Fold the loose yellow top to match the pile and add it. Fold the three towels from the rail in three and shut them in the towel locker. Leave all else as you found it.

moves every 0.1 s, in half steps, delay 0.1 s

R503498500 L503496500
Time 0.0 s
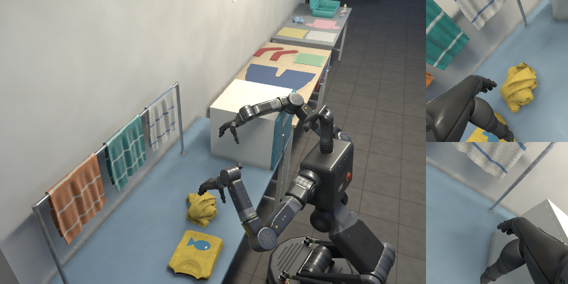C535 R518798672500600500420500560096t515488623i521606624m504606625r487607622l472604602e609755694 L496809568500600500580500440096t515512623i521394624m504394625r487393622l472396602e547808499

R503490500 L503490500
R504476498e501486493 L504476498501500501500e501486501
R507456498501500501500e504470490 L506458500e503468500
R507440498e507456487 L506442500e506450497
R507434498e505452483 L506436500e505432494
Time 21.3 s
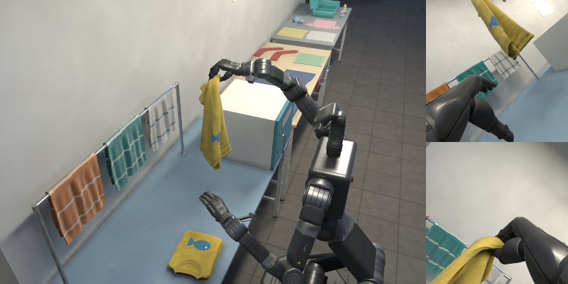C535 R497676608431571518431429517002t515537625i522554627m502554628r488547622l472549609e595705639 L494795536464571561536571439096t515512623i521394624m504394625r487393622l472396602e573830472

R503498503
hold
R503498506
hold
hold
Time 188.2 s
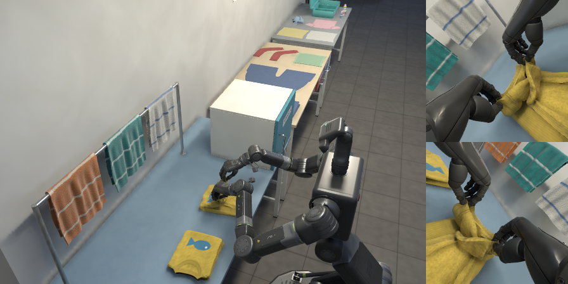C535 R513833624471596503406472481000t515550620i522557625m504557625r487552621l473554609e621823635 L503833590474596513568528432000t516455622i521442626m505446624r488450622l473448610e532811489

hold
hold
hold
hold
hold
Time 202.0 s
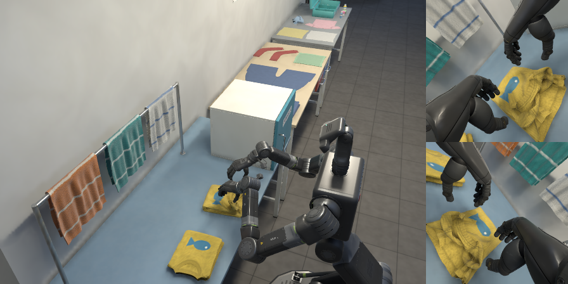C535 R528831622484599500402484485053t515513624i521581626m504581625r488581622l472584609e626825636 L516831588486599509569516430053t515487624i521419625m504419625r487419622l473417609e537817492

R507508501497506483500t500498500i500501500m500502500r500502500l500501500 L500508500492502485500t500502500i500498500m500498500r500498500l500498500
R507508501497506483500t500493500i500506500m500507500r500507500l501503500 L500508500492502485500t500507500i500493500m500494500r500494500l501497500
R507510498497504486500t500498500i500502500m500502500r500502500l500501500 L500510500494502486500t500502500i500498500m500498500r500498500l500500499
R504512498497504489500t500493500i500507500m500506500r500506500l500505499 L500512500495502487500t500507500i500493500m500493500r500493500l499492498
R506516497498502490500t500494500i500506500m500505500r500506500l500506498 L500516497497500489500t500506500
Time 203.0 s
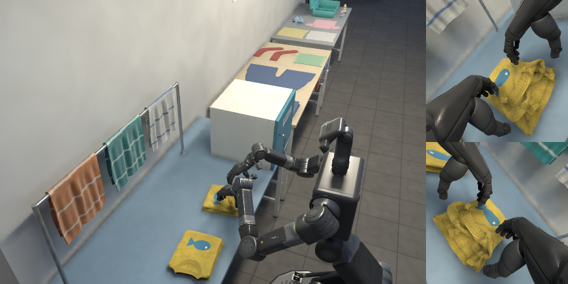C535 R530840622501600496400500490076t515502624i521592626m504592625r488593622l473592608e624824635 L517840588503600502569499428076t515499624i521408625m504408625r487407622l472406608e537817495

R515528495 L514528494
R521518492 L521520492
R527508489 L528508491
R534500488 L534500488
R541498486 L541498486e507506490
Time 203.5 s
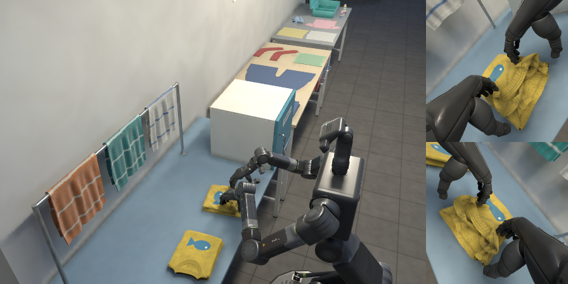C535 R535845621500600496400500490076t515502624i521592626m504592625r488593622l473592608e629826634 L521845587503600502570500428076t515499624i521408625m504408625r487407622l472406608e540820493

R542498487 L543498486
R541498486 L542498487
R541504486 L541506486
R539508487 L539510487
R536512488 L536512488
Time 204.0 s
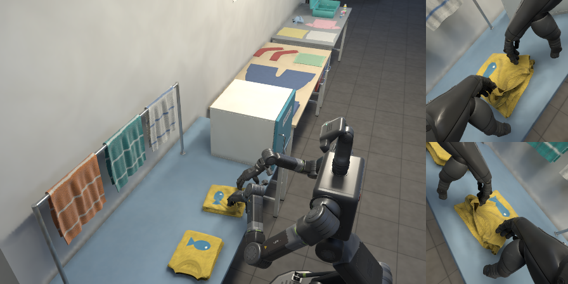C535 R546846618500600496400500490076t515502624i521592626m504592625r488593622l473592608e640827635 L532846584503600503570500428076t515499624i521408625m504408625r487407622l472406608e543824490

R535514486 L536514488
R534516488 L532514489
R529514489e532506492 L528514491
R521510492e524506492 L522512491
R515508495 L515510492
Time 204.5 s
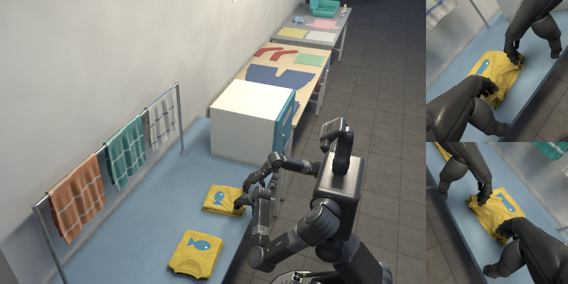C535 R553849616500600496400500490076t515502624i521592626m504592625r488593622l473592608e647828634 L539849582503600503570500428076t515499624i521408625m504408625r487407622l472406608e546826488

R508504497
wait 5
L501498499
hold
hold
hold
hold
R496494502501496501500t500501500m500499500r500499500 L497494497t500499500m500501500r500501500
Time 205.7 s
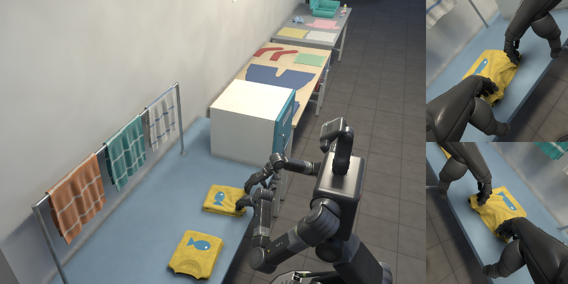C535 R554850615500600496400500490076t515502624i521592626m504592625r488593622l473592608e650828633 L541850582503600502570500428076t515499624i521408625m504408625r487407622l472406608e547827488

R492488503503490503500t501505500i500499500r500495500l500498501 L496488499500496503500t501495500i500503500r500506500l501504502
R488482507502484504500t501520500i500491501m500495500 L493482499500492506500t501482500i500510500m500505500r500507500l501506502
R483478512503480506500t500504500i500497500 L492478500502490507500t500496500i500504500r500503500l500503501
R481478515504476507500i500498500 L490478499502490507500t500493500i500505500m500504500r500505500l500504500
R479480513503474508500t500495500i500500499m500497500r500497500l500497500 L489480500502488507500t500503500i500501500m500502500r500502500l499499499
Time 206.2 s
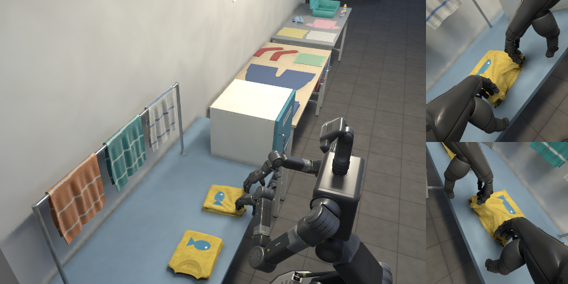C535 R552848617498600498402498481059t515514625i521586626m504588625r488588622l473590609e648826636 L539848582500600503572502431059t515488625i521415625m504412625r487413622l473413610e547827489

R478488512499472507500t500499500m500497500 L489488500502486507500t500499500m500501500r500505500l499503499
R475494512497472506500t500502500i500497500m500496500r500496500l500496500 L489494500503484508500i500502500m500503500r500502500l499496499
R475498512497470506500t500503500i500499500m500499500 L487500499503482508500t500498500m500501500l500500499
R475498512496470507500t501516499i500492500m500496500r500496500l500497500 L487500499504482507500t500488499i500507500m500503500r500502500l500502499
R476500511496472507500t500503500i500496500 L487500499503484506500t500498500i500503500m500504500l500503499e502500507
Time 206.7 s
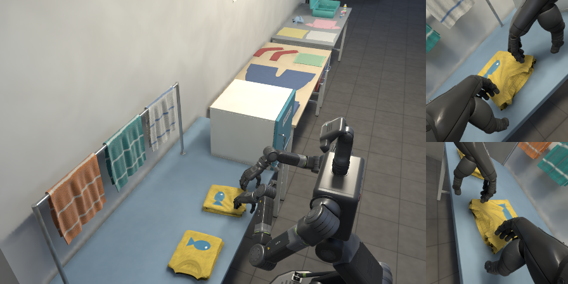C535 R546846621493600497409493459060t515510625i521585626m504584626r488584622l473585609e643823640 L536845582493600504580508440057t515488625i521417625m504415625r487417622l472414610e548827492

R476500511497472506500t500503500r500496500l499497500 L487500499503484506500t500490499i500506500m500505500r500504500l500504500
R476500511497472506500t501514497i500491499m500492499 L487500499503484506500t500502500i500501500m500502500r500502500l500501500
R479498511496470504500t500501500i500497500m500497500r500498500l500498500 L489500500504484507500t499500500i500503500m500505500r500504500l500504500
R482500508495470506500t500501500i500498500m500498500r500497500l500497500 L489500500504484507500t500498500i500502500m500502500
R483500506496472507500t499495501i500499500m500498500 L492500500504484507500t501488498i500507499m500503499r500505500l500505500
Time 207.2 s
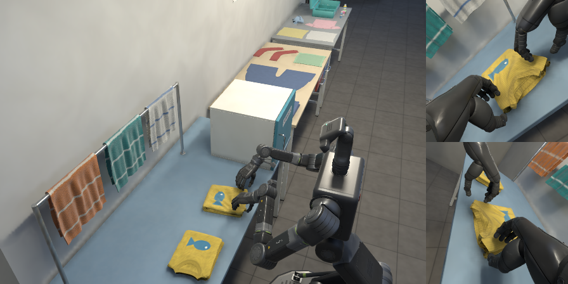C535 R540846624490599491422487439036t516525623i521575625m504577625r488579622l472581609e636821642 L533846582488599506587513452045t515482624i521423625m504420625r487421622l473419609e549828494

R487502505496472507500r500496500l500497500 L494502500503484506500t500499500i500502500m500504500l500503500
R490502505497474506500l500498500 L494504500503484506500t500493499i500505500m500504500
R493512502497482503500t500499500 L494512500t499505501i500499500
R493520499 L496520499501494501500i500499500
R498528496 L499526499t500505501
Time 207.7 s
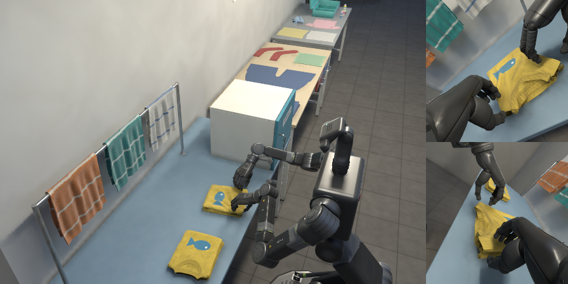C535 R537847625488598486438481424040t515520624i521574625m504575625r488575622l472577609e630819642 L531847583483598506591519463032t515475624i521429625m504426625r487426622l473424609e551829496

R500528497 L500528497
R500526497 L500526497
R500520497 L499522499
R500514497 L499516499
R501510499 L501510499
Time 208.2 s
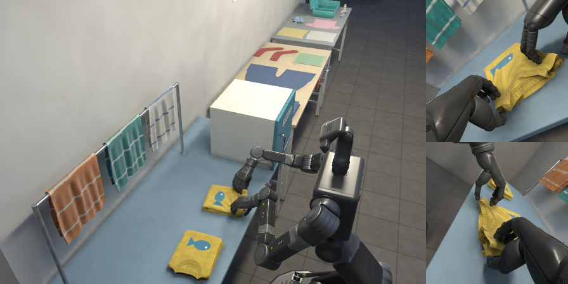C535 R537854625488598485438481424040t515519624i521574625m504575625r488575622l472577609e630821640 L530854583483598506592519464038t515479625i521427625m504426625r487426622l473424609e553831494

hold
hold
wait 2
L500500497
R500500497 L499502499
R500502497 L499504499
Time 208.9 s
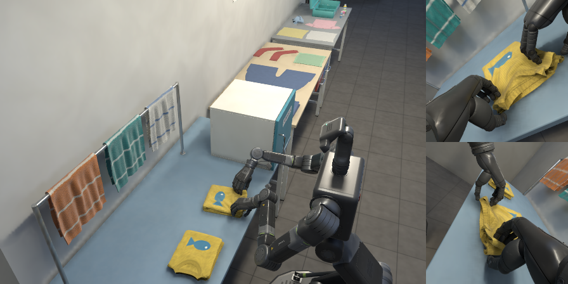C535 R537855625488598485438481424040t515519624i521574625m504575625r488575622l472577609e630822640 L530855583482598507592519464038t515479625i521427625m504426625r487426622l473424609e554831494

L499504499
L501504499
R500500497 L500504497
hold
L499504499
R500500500 Lt500501500
Ri500500501m500499501 Li500499500m499501500
hold
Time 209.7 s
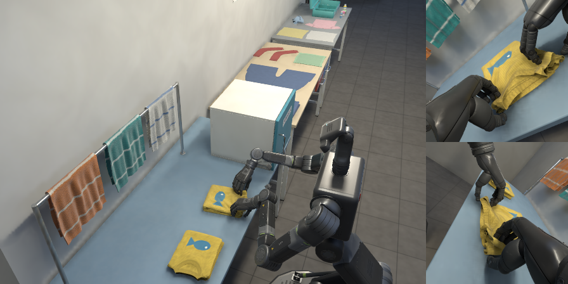C535 R537856625488598485438481424040t515519624i521574625m504575625r488575622l472577609e630822640 L530856583483598507592519464038t515479624i521427625m504426625r487426622l473424609e554831494

hold
Ri500499500
hold
Ri500499499 Lm501500500
Ri500500499m501500499 Lt501501500
Ri500497499m501498499r500499500l500499500 Lr500501500
R498500496t500501500i500499500m500498500r500495500l500494500 Lt501497500i500501500m500501500r500505500l500505500
Rt501512498i500494499m500496499r500493500l500492500 L499504499t501487498i500506499m500503499r500505500l500506500
R497500494t500502500i500499500m499498500r500498500l500498500 Lt502475494i499512498m500506499r500504500
Rt500501500r500498500l500498500 L496502499t504464486i499520495m500511497r500503500l500503500
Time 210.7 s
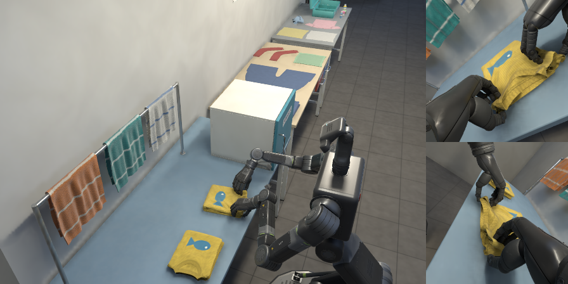C535 R537856624488598485438481424030t516525624i521570625m504571625r488570622l472571609e630822639 L530857583483598506592519464028t515472623i521430625m504429625r487431622l472429609e554831494

R498500496t501516496i500491498m500495499r500496500l500497500 Lt504469485i499520494m500512497r500504500l500504500
R498500496t503534487i499482495m500490497 L496500499t503478488i500518494m500511497r500506500l500505500
R497502494t505540481i499478493m501487496r500496500l500497500 Lt503480489i500519493m500509497r500505500l500505500
Rt504527486i499482494m500489497r500496500l500496500 L496502499t502482491i500518494m500508498r500504500l500504500
R497502497t503521489i500481494m500490498r500496500l500495500 L497504500t502479488i499520492m501510497r500504500l500504500
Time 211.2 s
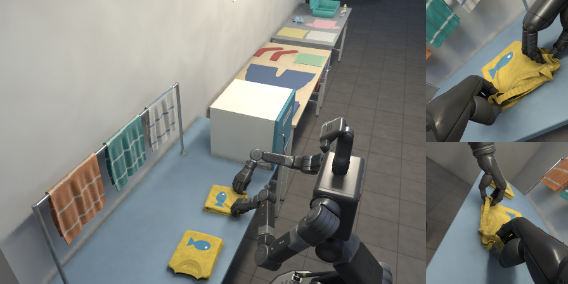C535 R536856624488598485438481424003t517546618i520563623m504564623r488565622l472568609e629822639 L529857584482598507592519464000t518453618i521437624m504438623r487437622l472435609e554831494

R497502497t503522488i500479493m500489497r500496500l501495500 Lt502479489i499520493l500503500
Rt503524486i500478491m501488496r500495500l501495500 L496502499t503476487i498522492m501511497r500503500l500503500
R498502496t503525485i499477491m501487496r500495500l500496500 Lt503476485i498523491m500511496r500502500
R498502496t503526485l500497500 L496504499t503474484i499524490m500512495r500503500l500503500
R497502494m501487495r500496499l500498500 L496504499i501525490m500512495
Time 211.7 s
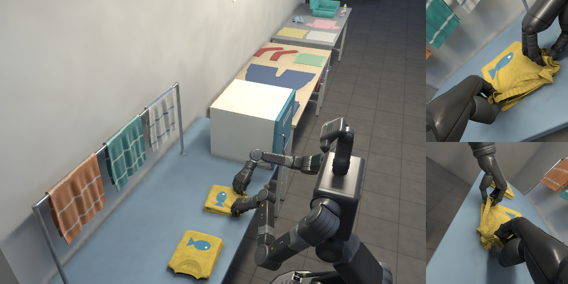C535 R535856623487598485438481424001t519545619i525562625m504561625r488560622l472560609e629822639 L529857584482598507591519464000t517453619i518437625m504440624r487442622l472440609e554831494

Rt502528484i495477491m501487495r500496499l500498500 L494504497
R497504494t502528483i494477490r500496499l500498500 L496504499t501473483m501512495r500502500l500502500
Rt501529483i492477490m500486494l500498500 Lt500472483m501510496
Rt501530482r500496499l500498500 Li492524490m501509496r500502500l500502500
R500502497i496475489m500486494 L499502499t500472482
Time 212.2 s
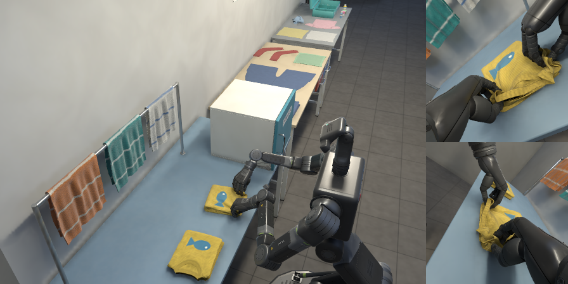C535 R535856623487598485438481424001t518545620i523561625m505560625r487557622l472557609e628822639 L528857584482598507592519465000t521452619i528439625m504444623r487445622l472443609e554831494

Lt501472482i495527489m500509496r500502500l500501500
Ri498474489 L497504497i502528488
Ll500501500
Rt504530482m500486494l500499500 Lt501472482i501528488m501508497
Ri498474488r500497500 Li499529488
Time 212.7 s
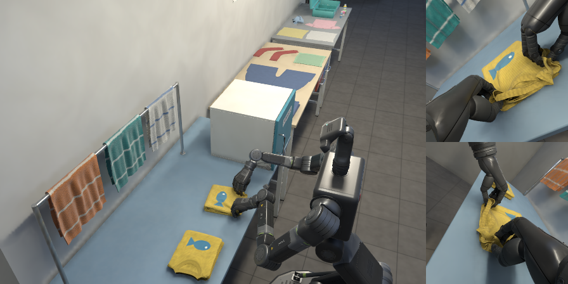C535 R535856622487598485438481424001t518545620i522561626m504560625r487556622l472556609e628822639 L528857584482598507591519464000t522451619i521437626m504450622r487447622l472445609e554831494

Lr500501500l500501500
Rt504531481i497473488m501485494 Lt499472482
Lt500471481i498530487m500504498r500501500l501502500
Rr501497499l500499500 Lr500501500
Rt504532481m502485493 Lm500505498
Lt499471481r500501500l500501500
Rr500497499
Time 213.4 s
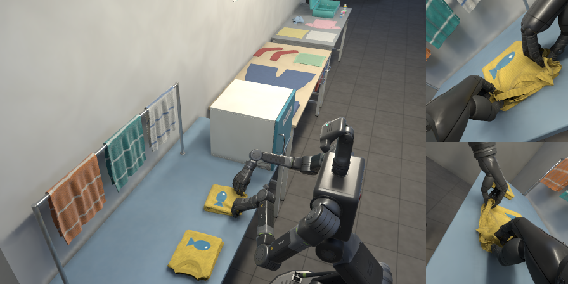C535 R535856622487598485438481424000t518545621i523561626m504559626r487555623l472554609e628822639 L528857584482598507592519465000t522450620i522437627m504453621r487449622l473447609e554831494

Rt503533480i497472487l500499500 Lt499470481i497532487r500501500
Li497532486
Rm500484493 Lt499470480m501503499l500501500
Lr500501500
hold
Rr501497499
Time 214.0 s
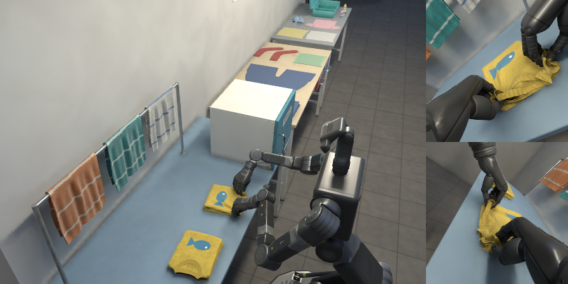C535 R535856622487598485438481424000t516545621i520562626m502559626r487554622l472553609e628822639 L528856584482598507591519464000t522450620i521436627m505454621r487450622l472448609e554831494

Ri500471487
hold
hold
Rr500497499
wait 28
R497500500 L499498499
R497492500 L497492497500500500500
R496484499 L497482497
R497474497501500501500 L496474496500500503500
R496466496l500499500 L494464497
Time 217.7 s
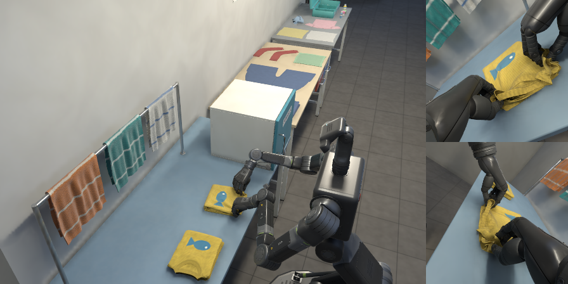C535 R535854623488598485438481424000t516545621i520562626m502559626r487553622l472553609e628822639 L528855584482598507591519464000t522450620i521436627m505454622r487451622l473449609e553831495

R494462495502500504500t505533479 L493460496500500503500
R491460495502500504500m503484492 L493460496502500504500
R491460495502500504500 L493462496
R491462495502500504500 L491464495502500504500
R491466495 L490466496
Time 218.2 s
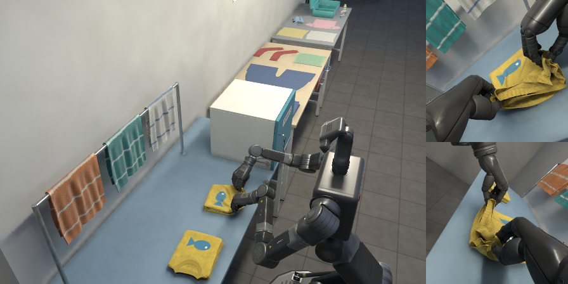C535 R533846622485598487439480423000t517545621i520562626m503559627r487552622l472552609e626820641 L526846584479598507591522464000t522450620i521436627m505454622r487451622l473449609e551829496

R493474496500500503500 L493474496
R494480497 L494480497501500501500e487490502
R497488497
L498494496
hold
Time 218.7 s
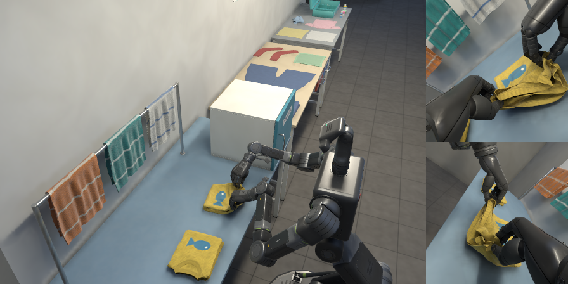C535 R531841622483598487439479423000t517545621i520562626m503559627r487552622l472552609e625819641 L524841583478597508590524465000t522450620i521436627m505454622r487451622l473449609e549827496

hold
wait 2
R497492497501502501500 L497492497500502503500
R494482495502502504500 L493482496502502504500
R490472493502502507500 L487472496502502507500
R486464492503504508500 L481466494503502508500
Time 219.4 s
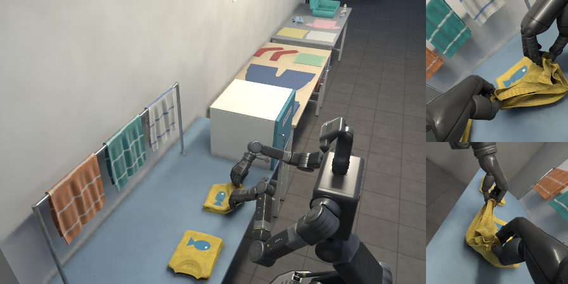C535 R530839621482597487439479424000t517545621i520562626m503559627r487552622l472552609e625819641 L523839583476597509590525464000t522450620i521436627m505454622r487451622l473449609e548827496

R483460492505504510500 L477460492503504508500
R480456489503506511500 L474456489505504510500
R480454486503504511500 L473454488503504511500
R480454484503506511500 L473456485503504511500m500503498
R480456484505506513500 L473456485503506511500
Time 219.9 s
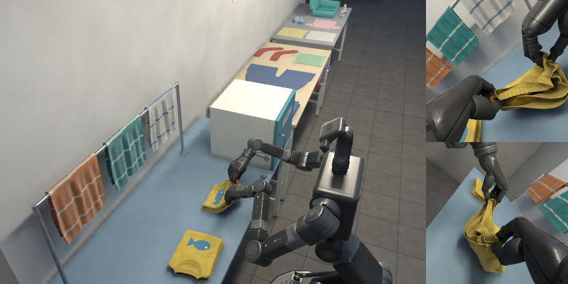C535 R525829619473596491438475426000t517545621i520562626m503559627r487552622l472552609e622817642 L516829581468594512586534462000t522450620i521436627m505454621r487451622l473449609e543823493

R480458481505506513500 L471458484505506513500i498533486
R478460479505506513500 L470460483505506513500e476482472
R478462477505506513500 L471462481505506513500i498533485e476480470
R478462477505506513500 L468462478505508513500m500503498
R477462475505506513500 L470464477506508511500
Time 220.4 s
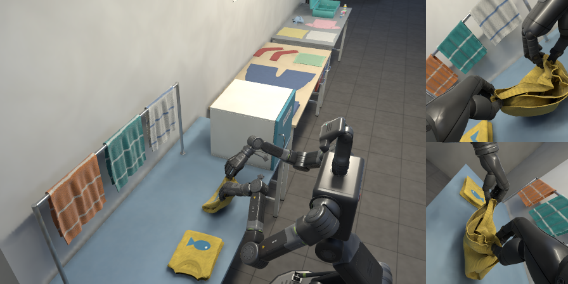C535 R520821615464593495437472428000t516545621i520562626m503559627r487552622l472552609e619817641 L509821578460590516581543459000t522450620i521436627m505454621r487451622l473449609e539820488

R478466477506506511500 L470464477506506511500
R481470477505506510500 L472470480505504510500
R485476481503504508500 L478476482503504508500
R490482485502504507500 L485482486503504506500
R494490492 L491490492502502504500
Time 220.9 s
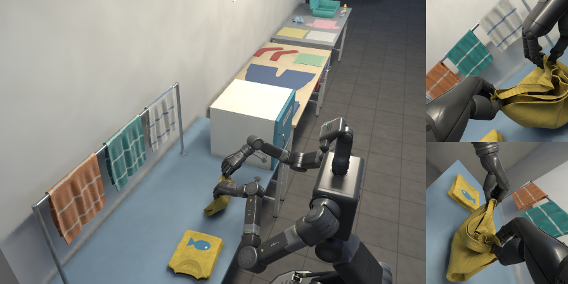C535 R514814610456590501436469430000t516545621i520562626m503559627r487552622l472552609e614817639 L502813574454586522574551457000t522450620i521436627m505454621r487451622l473449609e536816480

L498494496
L501498499
hold
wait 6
R503494497 L501494499
R503482497e502480507 L501484499e522510509
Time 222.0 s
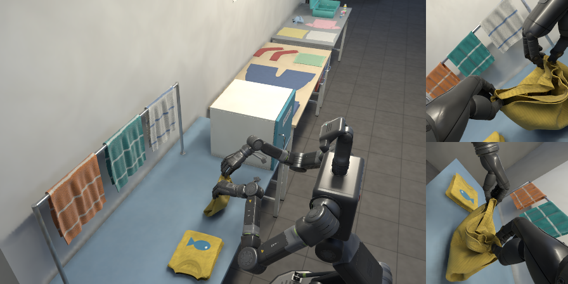C535 R514813610455589501436469430000t516545621i520562626m503559627r487552622l472552609e614817639 L501813573453586522574552457000t522450620i521436627m505454621r487451622l473449609e535816479

R501464499501500501500e506456511 L501466499501500501500e542512517
R501448499e507436512 L503450497e555504524
R504440498e506432511 L503440497e549490527
R501442499e503436508 L501442499e542482526
R501450499e503442506 L501450499e536476520
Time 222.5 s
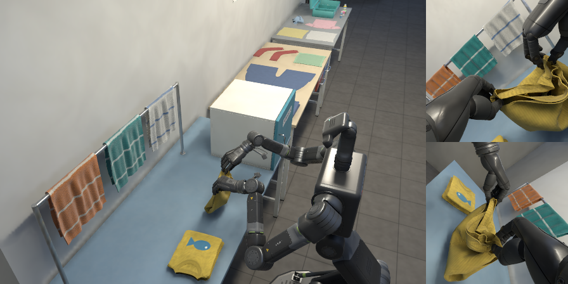C535 R514805610455589501436469430000t516545621i520562626m503559627r487551622l472552609e615807641 L501804573453585523574552457000t522450620i521436627m505454621r487451622l473449609e544817483

R500454497e504444504 L501454499e533474517
R501454499e504446504 L501454499e532472516
R501454499e504446504 L501454499e532472519
R501454499e504446504 L501454499e536474523
R501460499e504448504 L500460497e542478523
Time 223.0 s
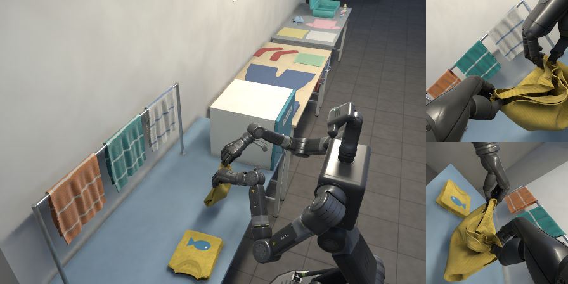C535 R514793610455589501436469430000t516545621i520562626m503559627r487551622l472552609e616793642 L501793574453585523574552457000t522450620i521436627m505454621r487451622l473449609e552810488

R501474499e506460503 L503476497e546488521
Re506480503 Le534498516
hold
L501496499500500500500
R501494496500500500500
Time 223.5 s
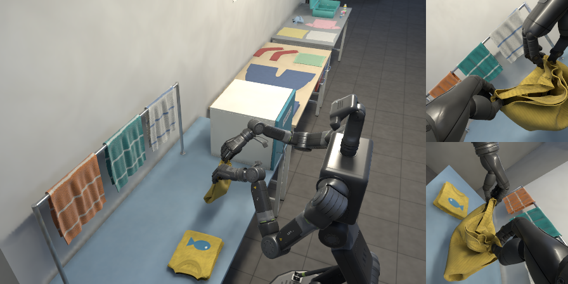C535 R514789610455589501436469430000t516545621i520562626m503559627r487551622l472552609e617785643 L501788574453585523574552457000t522450620i521436627m505454621r487451622l473449609e560808492

hold
hold
hold
hold
hold
